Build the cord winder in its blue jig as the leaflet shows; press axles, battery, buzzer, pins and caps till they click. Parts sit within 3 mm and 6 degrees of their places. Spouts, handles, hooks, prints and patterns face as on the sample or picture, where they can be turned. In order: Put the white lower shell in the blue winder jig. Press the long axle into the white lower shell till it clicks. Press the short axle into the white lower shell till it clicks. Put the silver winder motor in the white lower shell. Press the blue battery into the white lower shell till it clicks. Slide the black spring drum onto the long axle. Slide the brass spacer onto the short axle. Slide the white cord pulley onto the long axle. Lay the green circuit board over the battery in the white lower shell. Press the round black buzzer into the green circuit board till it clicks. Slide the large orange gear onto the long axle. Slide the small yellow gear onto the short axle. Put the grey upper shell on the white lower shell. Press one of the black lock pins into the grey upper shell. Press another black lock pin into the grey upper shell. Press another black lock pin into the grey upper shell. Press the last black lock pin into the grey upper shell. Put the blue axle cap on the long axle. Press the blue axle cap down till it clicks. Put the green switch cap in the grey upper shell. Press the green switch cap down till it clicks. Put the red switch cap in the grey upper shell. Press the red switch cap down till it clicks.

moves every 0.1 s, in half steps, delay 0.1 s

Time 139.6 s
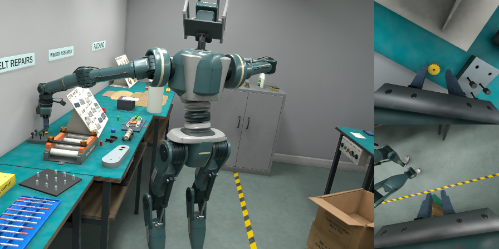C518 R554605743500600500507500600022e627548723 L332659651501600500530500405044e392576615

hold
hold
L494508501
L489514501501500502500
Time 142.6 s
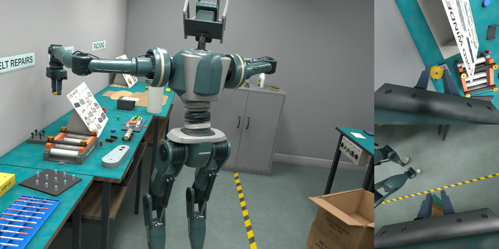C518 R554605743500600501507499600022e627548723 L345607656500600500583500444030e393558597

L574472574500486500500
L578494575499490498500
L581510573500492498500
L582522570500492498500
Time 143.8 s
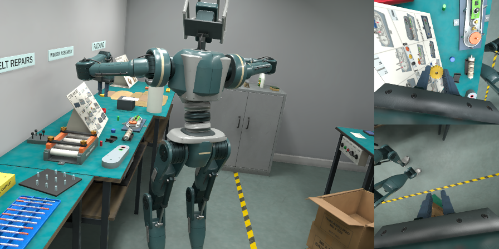C518 R554605743500600501507499600022e627548723 L396616698500600500592500462030e390569623

L583556547500496500500
L585558541500494500500
L585558539502494500500
L586562538502496500500
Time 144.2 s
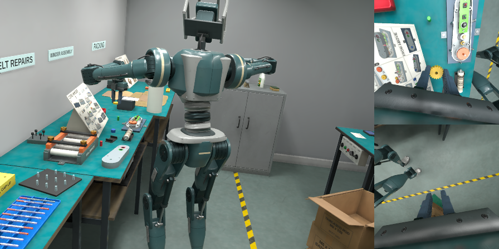C518 R554605743500600501507499600022e627548723 L413628708500600500594500465030e393577635

L582562535500496500500
L577564531500496498500
L566562524500496498500
L546554515
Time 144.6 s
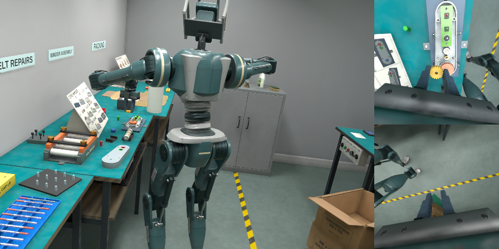C518 R554605743500600501507499600022e627548723 L431641715500600500595500469030e400585647

L525540508502498500500
L509522504
hold
hold
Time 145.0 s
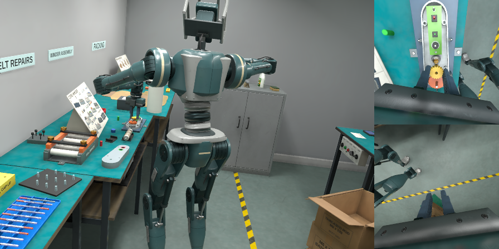C518 R554605743500600501507499600022e627548723 L438650718501600501595500470030e404590650

hold
L500502500
L500504500498500500500
L500508500
L500508500
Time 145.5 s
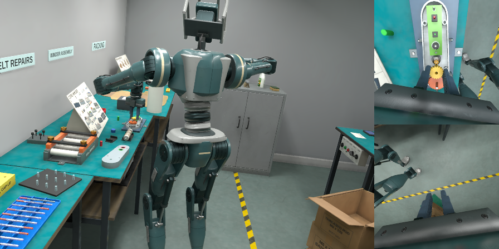C518 R554605743500600500507500600022e627548723 L438651718501600500595499470030e404590650

L500510500
L500510500
L500510500
L500508500
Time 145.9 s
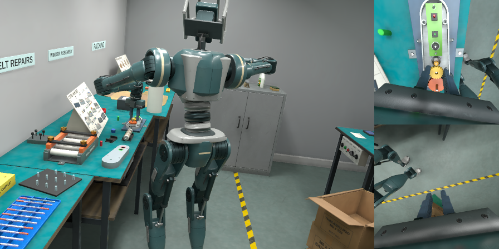C518 R554605743500600500507500600022e627548723 L438653718501600500595499470030e404591650

L500506500
hold
hold
hold
L500500500500500500510
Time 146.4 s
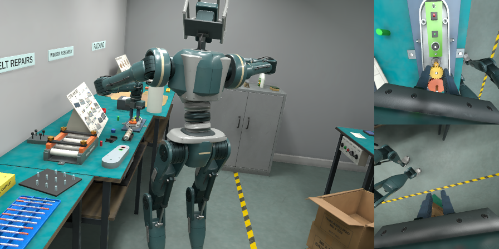C518 R554605743500600501507499600022e627548723 L438654718501600500595499470030e404591650

L500500500500500500508
hold
hold
L500496500
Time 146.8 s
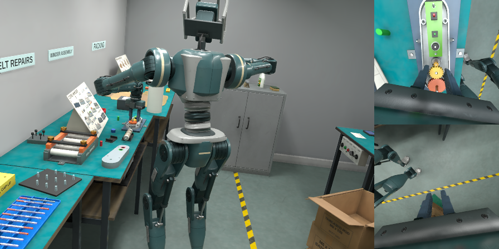C518 R554605743500600500507500600022e627548723 L438654718501600500595499470038e404591650

L498480500
L497464495500500500540
L489458477500502500540
L479460452500504500540
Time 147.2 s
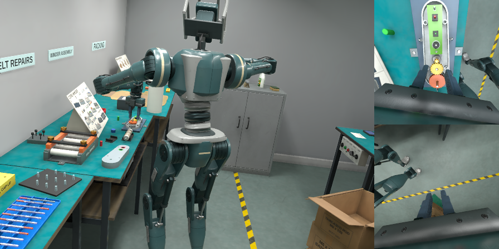C518 R554605743500600500507500600022e627548723 L437649717501600500595499470046e403590650

L467466426500504500533
L458474409500506500500
L455482400500508500500
L455484398500508500500
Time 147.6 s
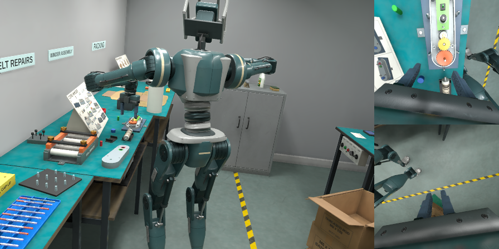C518 R554605743500600500507500600022e627548723 L430642701500600500594500466082e396584636

L458488403498506500500
L462494412498506500500
L474510440
L483522467500502500500
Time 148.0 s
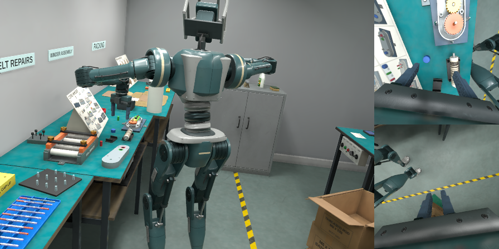C518 R554605743500600500507500600022e627548723 L421640681500600500592500462083e392575614

L493518486
hold
hold
hold
B502498504
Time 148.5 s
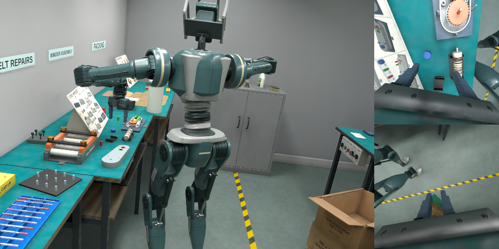C518 R554605743500600500507500600022e627548723 L420643678500600500592500461083e392573609

B507493514
B514486530
B521478545
B527473556
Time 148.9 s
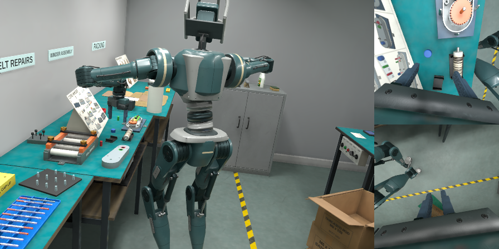C518 R549605749500600501501499600022e624548731 L419643677500600501594500467083e394573608

B531470563
B533469566
B532469565
B529472560
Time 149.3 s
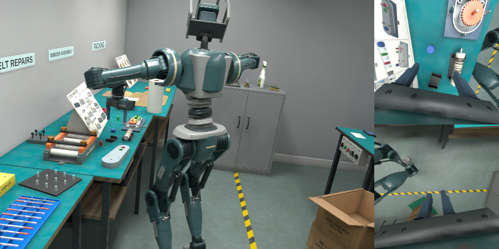C518 R533605770500600500482500598022e610548764 L418643675500600501599500485083e406573602

B524477550
B518483537
B511489522
hold
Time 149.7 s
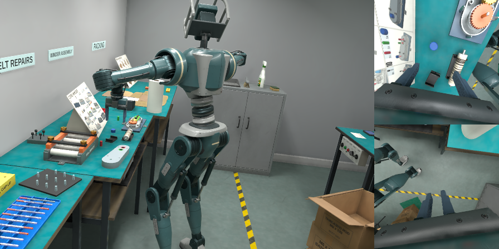C518 R518605783500600500469500595022e594548790 L417643673500600500600500498083e417573599

hold
hold
hold
hold
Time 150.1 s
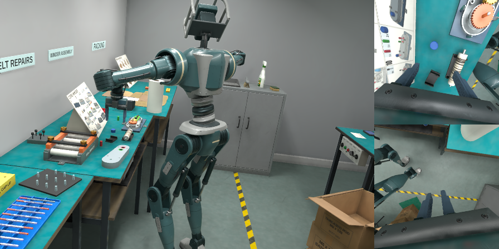C518 R518605783500600500469499595022e592548792 L418643673500600501600500499083e418573598

hold
hold
L505496481
L510492459500502500500
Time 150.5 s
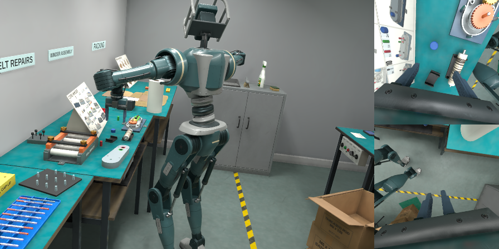C518 R518605783500600500469500595022e592548792 L418643673500600501600500499083e418573598

L516492436500504500500
L520496418500506500500
L523502405500506500500
L524504401500506500500
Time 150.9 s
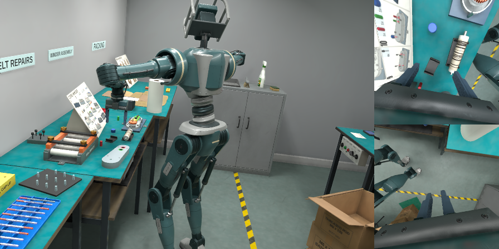C518 R518605783500600500469500595022e592548792 L421642658500600501600500496083e423565588

L524506401500506500500
L524506403500506500500
L524508401500506500500
L524510401498506500500
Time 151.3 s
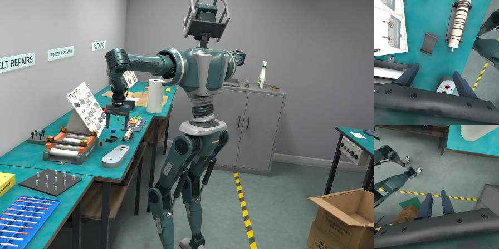C518 R518605783500600500469500595022e592548792 L427643637500600501600500491083e435547576

L524512401498506500500e551434484
L522512402500506498500e548442489
L522514402500506498500
L524518403500506500500
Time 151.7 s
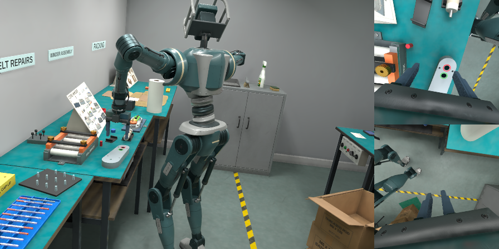C518 R518605783500600500469500595022e592548792 L432646616500600501599500487083e446532573

L522526413500506500500
L518532426500506500500
L511534453
L505532479
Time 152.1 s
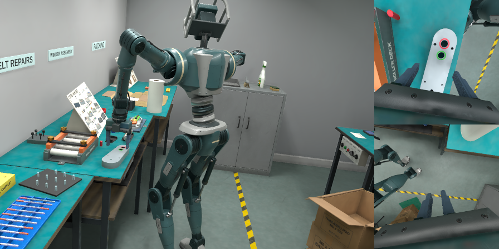C518 R518605783500600500469500595022e592548792 L436652599500600501598500482083e450527573

L501520494
hold
hold
hold
L498512501498500500500
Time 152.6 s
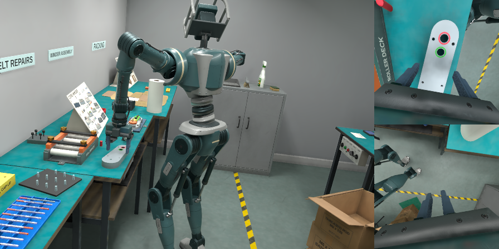C518 R518605783500600500469500595022e592548792 L437655597500600501598500482083e448530572

L498522501
L500526502
L500522500
L500514500
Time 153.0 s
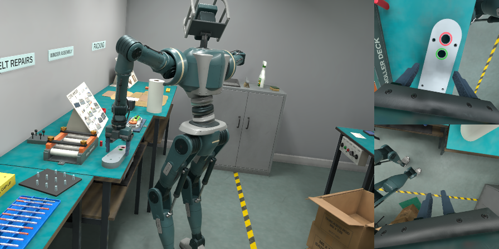C518 R518605783500600500469500595022e592548792 L436659598501600500598499482083e446534572

hold
hold
L500500498500500500480
hold
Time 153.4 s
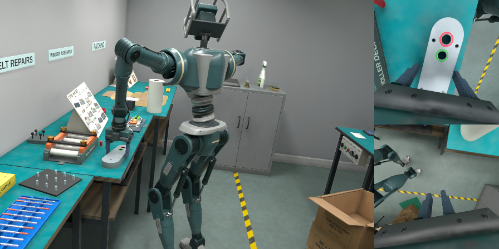C518 R518605783500600500469500595022e592548792 L436661598501600500598499482083e446535572

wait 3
L500500500500500500491
hold
hold
L499480504
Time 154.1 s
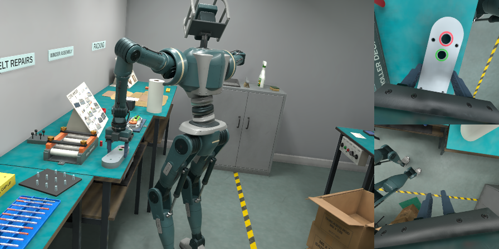C518 R518605783500600500469500595022e592548792 L436661598501600500598499482069e446535572

L499462514
L496454542
L493454570500498500500
L490460592
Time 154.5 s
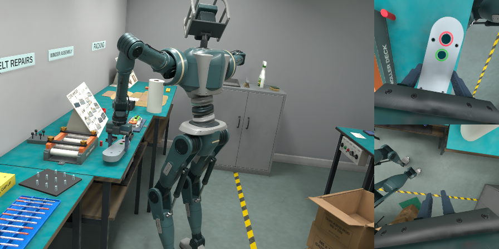C518 R518605783500600500469499595022e592548792 L436653604501600500598499483069e448531572

L489468604502496500500
L489476611
L491478613500498500500
L493482614500498500500
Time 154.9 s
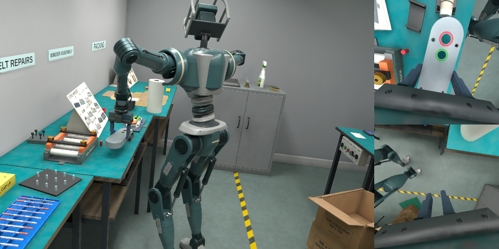C518 R518605783500600500469499595022e592548792 L434647625501600500599500485069e444536572

L495484612500496500500
L497484613
L501486614502496500500
L503488612
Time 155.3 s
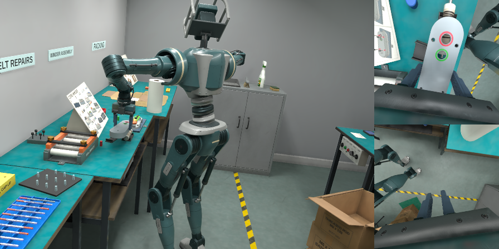C518 R518605783500600500469499595022e592548792 L433643649501600500599499487069e431554579

L505490613500496500500
L507492613e444578604
L507494613500498500500
L509494613502496500500
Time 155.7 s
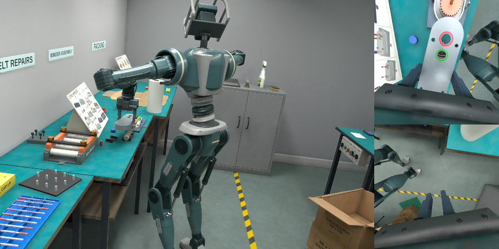C518 R518605783500600500469499595022e592548792 L433641673500600500599500489069e418573597

L509498613502496500500
L509500613500496500500
L509502613500496500500
L509504613
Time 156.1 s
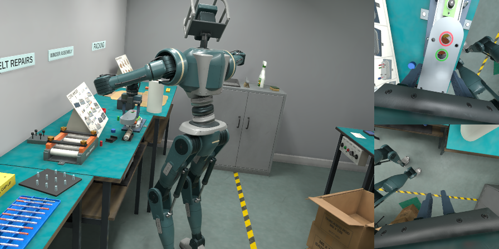C518 R518605783500600501469499595022e592548792 L435641697501600500600499493069e412584622

L510506612502496500500
L509512605
L508520593502496500500
L505528565
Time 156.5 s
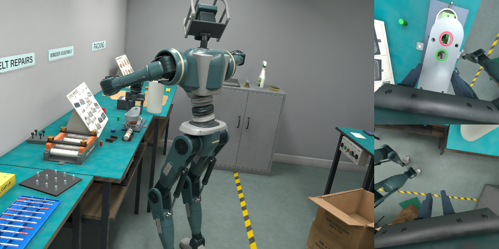C518 R518605783500600501469499595022e592548792 L437643720501600500600499495069e413589646

L504530536
L501520513
hold
hold
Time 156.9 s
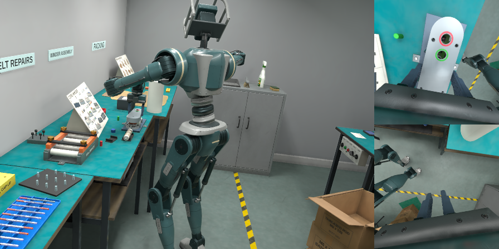C518 R518605783500600500469499595022e592548792 L438647727501600501600499496069e416592654

L500500500
hold
L500504500
L500510500498500501500
L500512500
L500510500
